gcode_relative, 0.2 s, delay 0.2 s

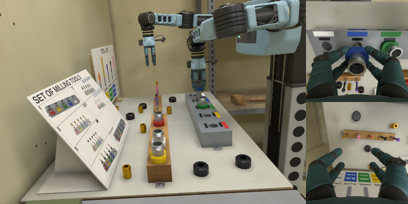R 563 -162 235, 0 0 -100, 0 100 0, 60, tips 19 -39 131, 19 38 132, -19 38 132, -19 -38 132. L 355 41 126, 0 0 -100, 8 100 0, 32, tips 19 24 130, 19 -24 131, -19 -24 131, -19 24 131. Base. Camera 601 1036 376, -2 -96 -29, -99 5 -9

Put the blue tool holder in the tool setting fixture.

T1 G91 G1 X0.0 Y0.0 Z0.0 A0.0 B0.0 C0.0 S60.6
T2 G91 G1 X0.1 Y-0.6 Z-13.8 A0.0 B0.0 C0.0 S16.8
